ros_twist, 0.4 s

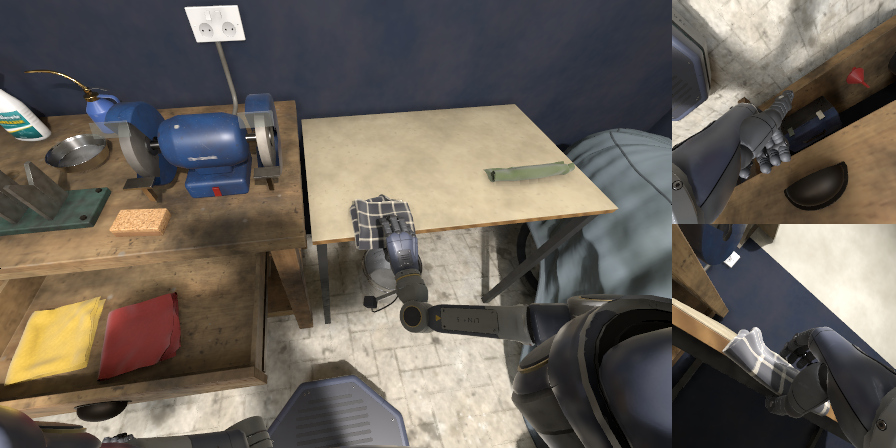R 502 -202 797, 85 0 -52, 52 1 85, 58, tips 15 10 125, 21 84 126, 4 82 126, -13 81 121, -27 83 111. L 157 434 714, 100 9 1, -1 0 100, 0, tips 64 -96 80, 20 -33 103, 5 -36 101, -8 -31 95, -22 -29 72. Base. Head -8 53. Camera 105 -11 1401, 59 -8 -80, -14 -99 0

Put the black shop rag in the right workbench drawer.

right_twist: {linear: {x: -0.003, y: -0.001, z: 0.024}, angular: {x: 0.00, y: 0.00, z: 0.00}}
right_gripper: {position: 0.045}
right_thumb: {thumb_x: 0.000, thumb_y: 0.011, thumb_z: 0.000}
right_index: {index_x: 0.000, index_y: -0.008, index_z: 0.000}
right_middle: {middle_x: 0.000, middle_y: -0.018, middle_z: 0.000}
right_ring: {ring_x: 0.000, ring_y: -0.014, ring_z: 0.000}
right_little: {little_x: -0.001, little_y: 0.013, little_z: 0.000}
left_twist: {linear: {x: 0.000, y: 0.000, z: 0.000}, angular: {x: 0.00, y: 0.00, z: 0.00}}
left_gripper: {position: 0.000}
left_thumb: {thumb_x: 0.000, thumb_y: 0.000, thumb_z: 0.000}
left_index: {index_x: 0.000, index_y: 0.000, index_z: 0.000}
left_middle: {middle_x: 0.000, middle_y: 0.000, middle_z: 0.000}
left_ring: {ring_x: 0.000, ring_y: 0.000, ring_z: 0.000}
left_little: {little_x: 0.000, little_y: 0.000, little_z: 0.000}
cmd_vel: {linear: {x: 0.000, y: 0.000}, angular: {z: 0.000}}
head: {pan: 0.00, tilt: 0.00}
